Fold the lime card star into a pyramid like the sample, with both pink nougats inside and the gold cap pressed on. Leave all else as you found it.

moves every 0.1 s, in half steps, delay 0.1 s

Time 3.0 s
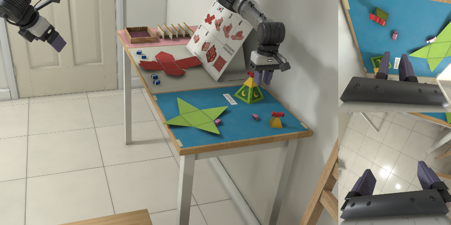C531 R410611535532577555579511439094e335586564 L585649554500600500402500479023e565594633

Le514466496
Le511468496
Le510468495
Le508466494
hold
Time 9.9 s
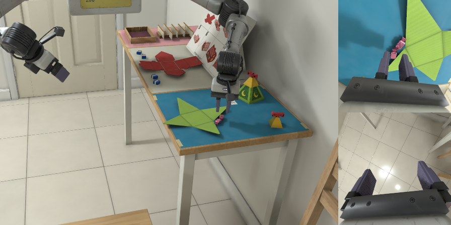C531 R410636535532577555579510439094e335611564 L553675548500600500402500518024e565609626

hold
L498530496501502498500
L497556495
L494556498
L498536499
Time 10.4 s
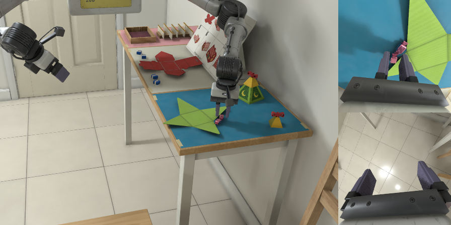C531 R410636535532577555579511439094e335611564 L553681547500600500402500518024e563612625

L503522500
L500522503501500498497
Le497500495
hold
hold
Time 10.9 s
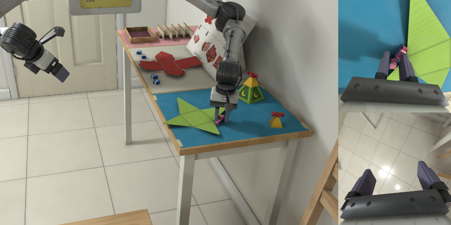C531 R410636535532577555579510439094e335611564 L553683546499600500402499519025e562613624

hold
L500518506503500497497
hold
L503518505503500497497
hold
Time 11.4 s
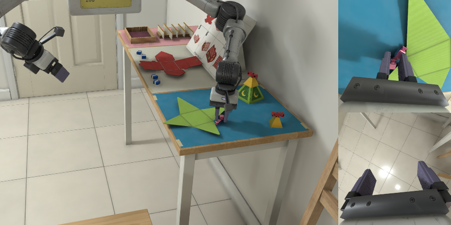C531 R410636535532577555579510439094e335611564 L552683546499600500402499519021e563613624

L503518505
hold
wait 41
L502492504501504496505
L499470502501512496500
L494462492500528497500
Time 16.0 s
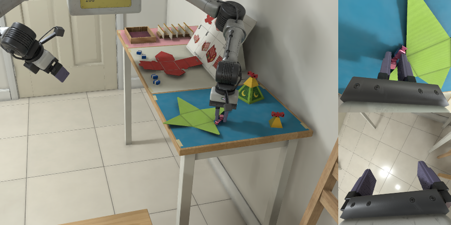C531 R410636535532577555579511439094e335611564 L552683547500600500402500521018e563612624

L490472484501544498500
L486484482501546498500
L486492488501538498500
L494496495501522498500
hold
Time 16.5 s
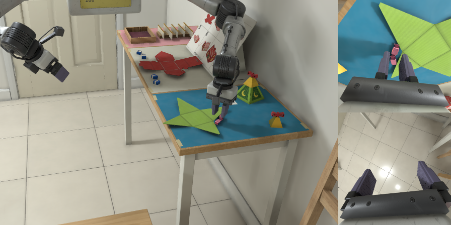C531 R410636535532577555579511439094e335611564 L549676544501600501415501552024e562610621

hold
hold
L497526497497504503500
L495550496497508503500
L496548499499506502500
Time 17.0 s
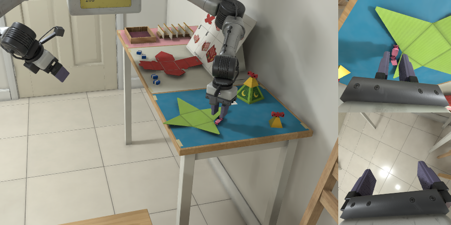C531 R410636535532577555579511439094e335611564 L549678543501600500417501556024e561610621

L497530500
L500514500
hold
hold
L500500500500500500497
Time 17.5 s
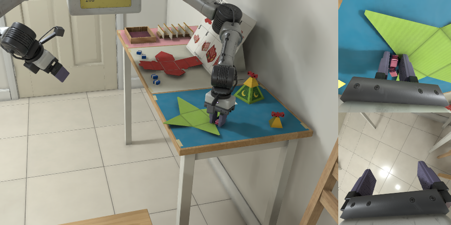C531 R410636535532577555579511439094e335611564 L549685543500600499419500558024e559614620

L500500500500500500496
hold
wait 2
L500500500500500500497
hold
L500500500500500500497
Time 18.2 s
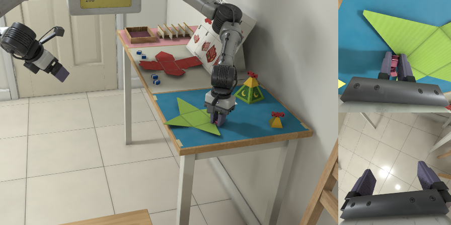C531 R410636535532577555579511439094e335611564 L549685543500600499419500558017e559614620

hold
hold
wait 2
L496480502502498501500
L488460505502494501500e513476503
L465460512500482500500
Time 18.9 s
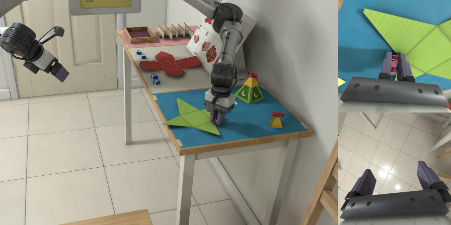C531 R410636535532577555579511439094e335611564 L548682543500600500418500557016e559614620

L441474522500470500500
L434490527502468501500
L443498522502472501500
L468498512500484500500
hold
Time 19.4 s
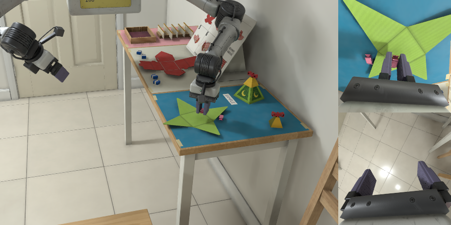C531 R410636535532577555579511439094e335611564 L534678549500600500407500536016e562611623

hold
hold
L498522499
L498542496500498500500
L498540499
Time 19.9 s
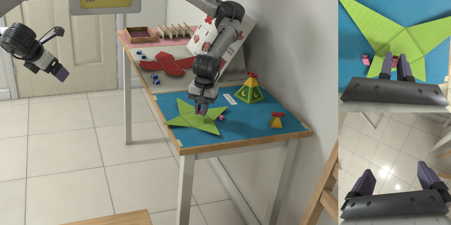C531 R410636535532577555579511439094e335611564 L534681548500600500406500535016e562612623

L500524500500500500508
L502510501500500500500
hold
hold
hold
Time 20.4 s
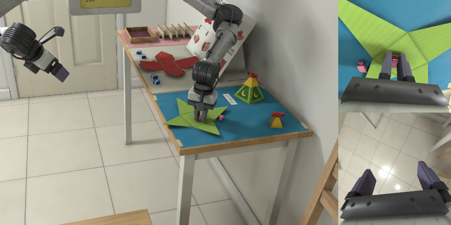C531 R410636535532577555579511439094e335611564 L534685548500600500406500535020e560615622

hold
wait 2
L507474498
L521452497500498500500
L549452495500492500500e519468509
L573464495500490500500
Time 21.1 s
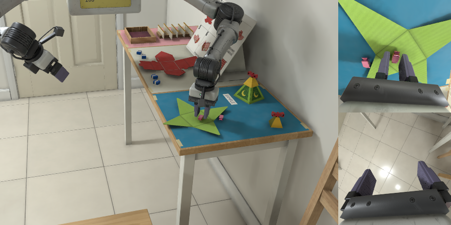C531 R410636535532577555579511439094e335611564 L535680548500600500406500534024e562613623

L576476495500490500500
L564490497500492500500
L535496499500494500500
L511498499
hold
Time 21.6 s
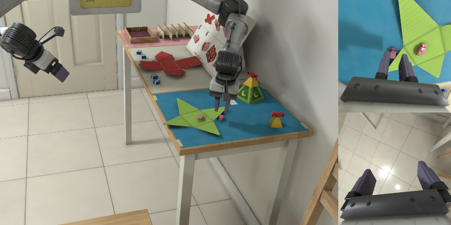C531 R410636535532577555579511439094e335611564 L552674547499600500404499526024e565609625

hold
L500530500
L502558501500498497500
L499558502
L497538500
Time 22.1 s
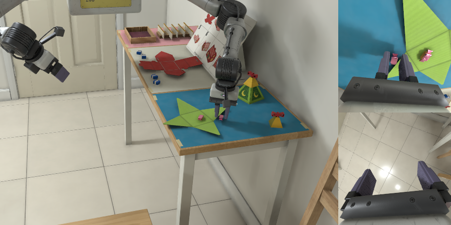C531 R410636535532577555579511439094e335611564 L552682547501600500403501525024e564612625

L500518500
hold
hold
L500500500500500500497
L500500500500500500496
hold
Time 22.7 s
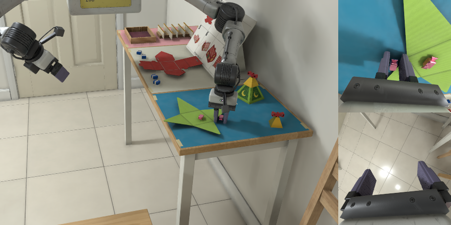C531 R410636535532577555579511439094e335611564 L552685547501600500403501525024e562614624

hold
L500500500500500500497
hold
L500500500500500500497
hold
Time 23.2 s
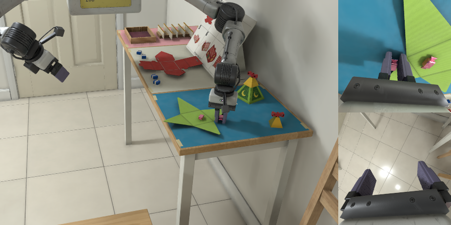C531 R410636535532577555579511439094e335611564 L552685547501600500403501525016e562614624

hold
hold
L486472501500500503500
L465448501500502503500
L429456502499506502500e505480494
L397482505500512500500e492492482
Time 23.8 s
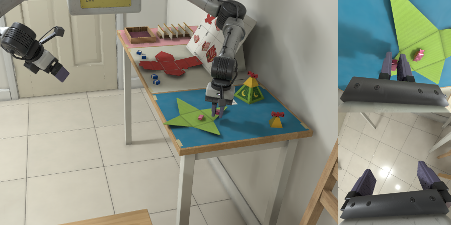C531 R410636535532577555579511439094e335611564 L547678547500600500404500526015e563612625

L391496506500512500500
L410498506500510500500
L451498505
L486500501
hold
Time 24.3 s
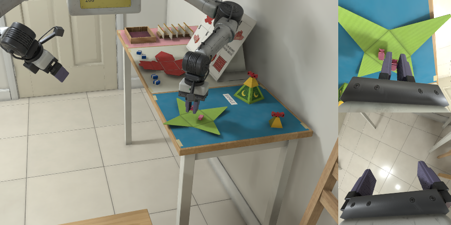C531 R410636535532577555579511439094e335611564 L525677549500600499406500534015e560612620

hold
L499522502502500501500
L499542502
L499538502
L502522501500500500508
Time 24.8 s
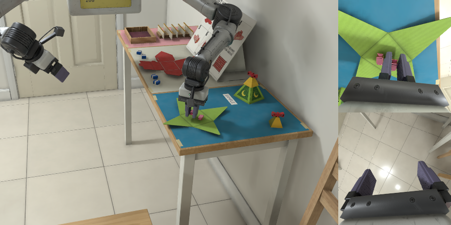C531 R410636535532577555579511439094e335611564 L525683549499600500406499534015e559614620

L503510500
hold
hold
hold
hold
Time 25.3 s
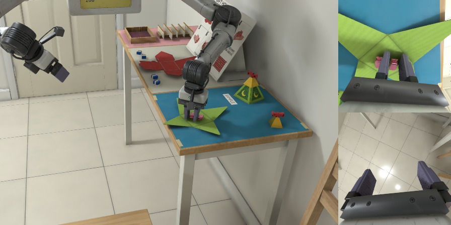C531 R410636535532577555579511439094e335611564 L525685549499600500406499534023e558616620

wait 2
L499470507497504495500
L494446519495510488500
L487456539490522475500
L480480559483532464500e526476522
L473494570476536460500
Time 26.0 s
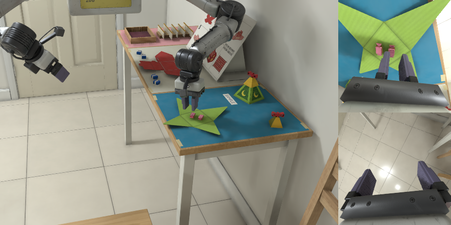C531 R410636535532577555579510439094e335611564 L524676555513599493412515545023e562612623

L473500570475536462500
L472500568474536463500
L473500567471538464500
L472500566468538467500
L470498564467536471500
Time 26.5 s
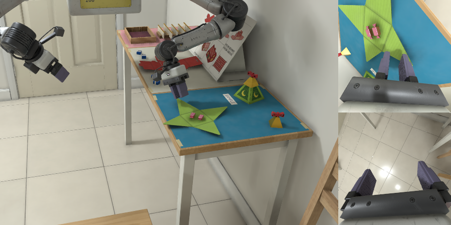C531 R410636535532577555579511439094e335611564 L516676574538583459444556561023e567611629

L471496557467532477500e501520517
L476498546472526481500
L487498524482514490500
L496500507
hold
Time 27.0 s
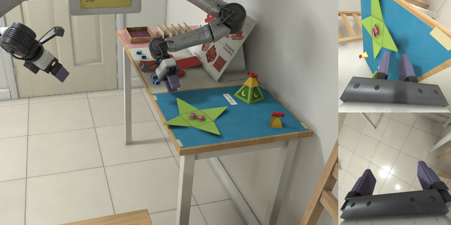C531 R410636535532577555579511439094e335611564 L510675586538564433468577555023e567617634

hold
hold
L509522484501500498500
L516540469
L516534469
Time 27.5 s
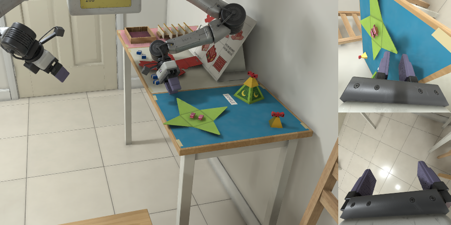C531 R410636535532577555579511439094e335611564 L512679583539564434468577556023e567617634

L513516476
L509504484
L508500488
L505500491
L504500493500500500477
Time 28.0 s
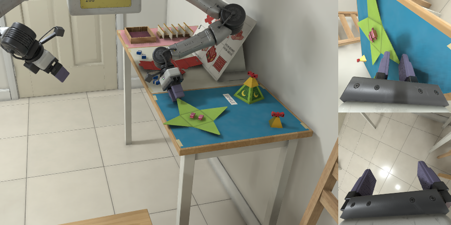C531 R410636535532577555579511439094e335611564 L515682578539564434468577556023e567618633

hold
L501500498
hold
hold
hold
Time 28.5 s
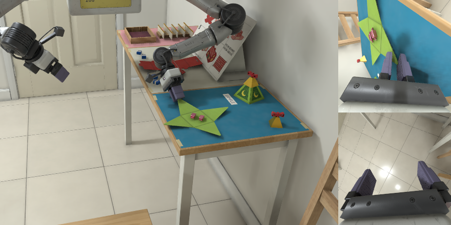C531 R410636535532577555579511439094e335611564 L515682577539564434468577556010e567617633

hold
hold
L500502500
L500492500e502488494
L500482500
L501476496
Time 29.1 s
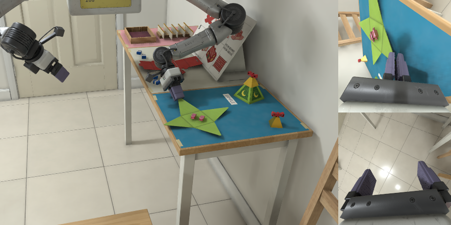C531 R410636535532577555579511439094e335611564 L515681577539563433468577555005e567616633

L505472491
L508470488
L509472484506500502500
L504476474519490511500
L499476465533480521500
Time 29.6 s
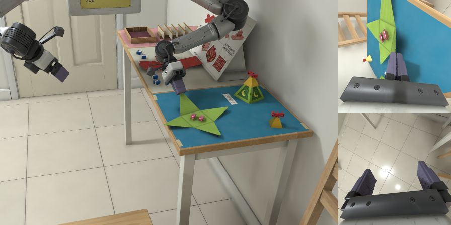C531 R410636535532577555579511439094e335611564 L517673574539565434468576556001e569611633

L497476458539476526500
L500480457537474527500e488468465
L503484460533470529500e488476471
L506486460532468531500e487480473
L507488458529468531500e487490478
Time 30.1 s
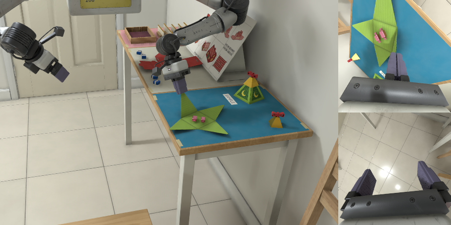C531 R410636535532577555579511439094e335611564 L517667563532589467439546565001e566604625

L510492458525468532500e486496480
L515496462523466534500e488502484
L518496465521464534500
L521500467518464534500
L522502469515464534500
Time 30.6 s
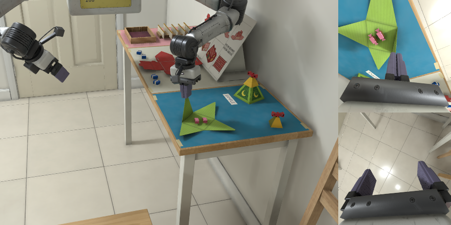C531 R410636535532577555579511439094e335611564 L520665552508600496412508547001e563603620

L524504470512464535500
L525506474509464535500
L527508478507462535500
L529510483505462537500
L527512487502462537500
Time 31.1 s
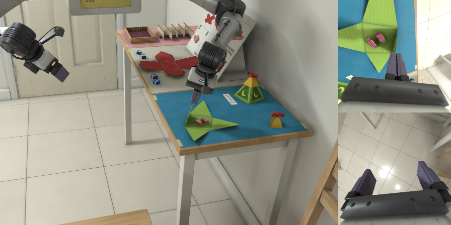C531 R410636535532577555579511439094e335611564 L527665545473596504405473514001e562608620

L526512488499462534500
L525514493497462534500
L525516496494462534500
L524518500491462535500
L520518502489464533500
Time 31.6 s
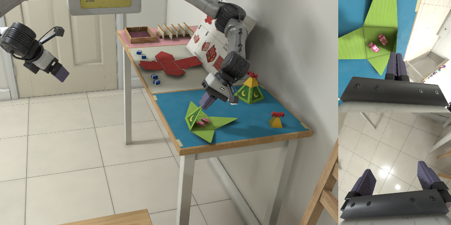C531 R410636535532577555579511439094e335611564 L534669542443581488420442483001e564616627

L516518503489470528500e511526539
L511514502490476520500
L507508501495486512500
L498502499499494502500
L492494493505488488500
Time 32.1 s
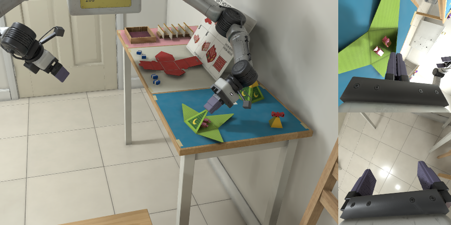C531 R410636535532577555579511439094e335611564 L538672542432565466442424471001e566623637

L488488489513478479500
L485484487518470473500
L483482483522466469500
L483484477526464470500
L483486474528464471500
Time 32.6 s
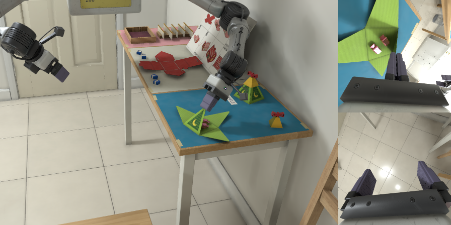C531 R410636535532577555579511439094e335611564 L535669539454580463438441449001e569615635

L484488470531464471500
L488490468532464472500
L491492465535466475500
L492494461538468478500
L493498459541470477500
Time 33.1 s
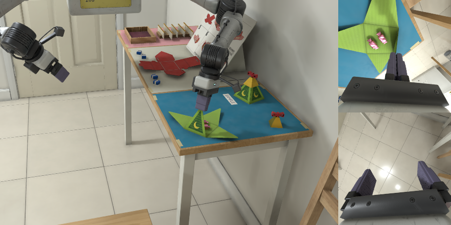C531 R410636535532577555579511439094e335611564 L531665531487597479448475418001e560606617

L495502461543472479500
L496504468536478483500
L498506475529484488500
L500506484521488494523
L500504494510494498500
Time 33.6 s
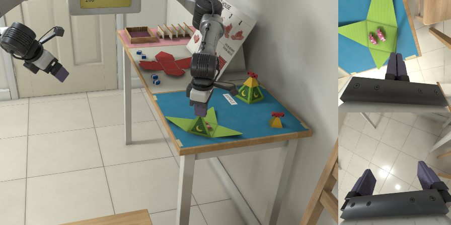C531 R410636535532577555579511439094e335611564 L530665521505599513468513406001e534603595

hold
hold
hold
hold
hold
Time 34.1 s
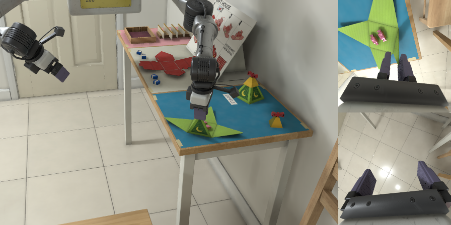C531 R410636535532577555579511439094e335611564 L530665520505598517471518406023e528603592

hold
L500502500
hold
hold
hold
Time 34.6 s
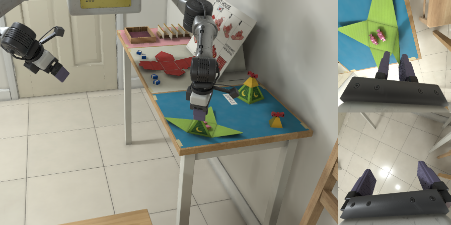C531 R410636535532577555579511439094e335611564 L530665520505598517471518406024e528603592

L500474497
L497452497501504498500
L486460509507520495500e516472500
L471482527517538493500
L461498538522550490500
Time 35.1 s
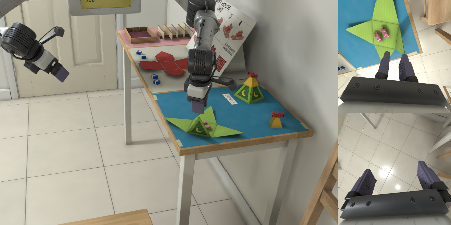C531 R410636535532577555579510439094e335611564 L528658521510598520461522410024e530599592

L459504538522554487500
L460512537519554485500
L461520535517554483500
L461528535516554482500e494500498
L460530534514554481500
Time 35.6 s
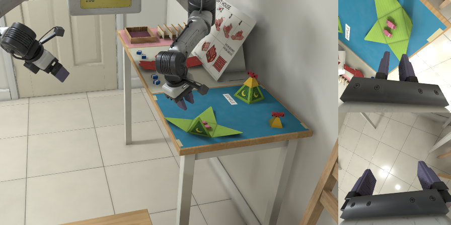C531 R410636535532577555579511439094e335611564 L517661531535590526428544445024e531599593

L461528532513552479500
L462526531510552477500
L462526531507554477500
L460528531504554477500
L458528530501554477500e481498491
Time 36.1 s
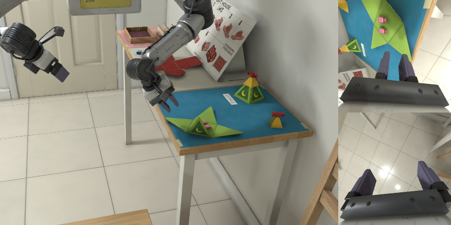C531 R410636535532577555579511439094e335611564 L507669540563577508423563490024e528599592

L459526525501552477500e477496490
L462524522499546480500e478500492
L470520519496538483500
L484510512498522490500
L495502503
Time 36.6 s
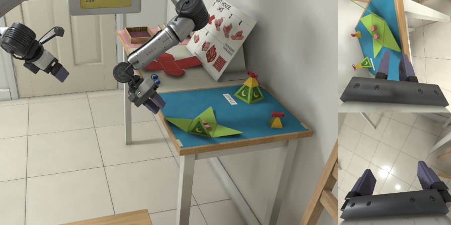C531 R410636535532577555579511439094e335611564 L497675547573564478439577519024e523600589

L501500498500500500500
hold
L503504500
L515522492
L529540485
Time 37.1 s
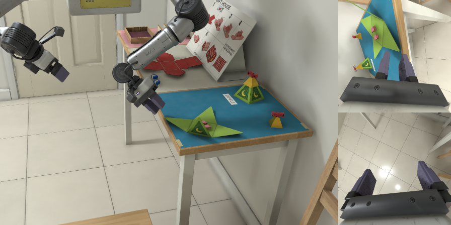C531 R410636535532577555579511439094e335611564 L497676546573564477439577519024e522600589

L530534487
L522516493
L515506495
L511502496
L507500498
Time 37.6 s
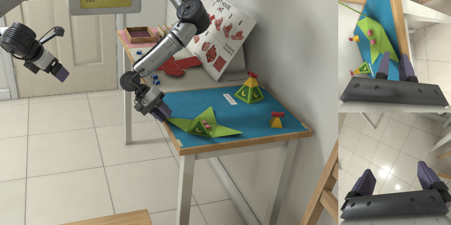C531 R410636535532577555579511439094e335611564 L503682544573564477439577519024e524604591

L507500498500500500476
hold
hold
hold
hold
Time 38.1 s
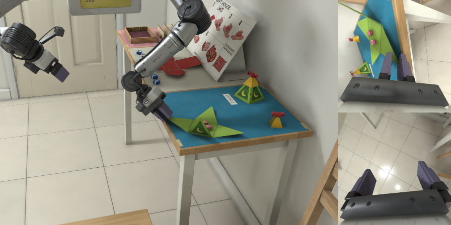C531 R410636535532577555579511439094e335611564 L504682543573564477439577519012e525604591

hold
L500500500
L500490500
L500480500
L504472498e513472501
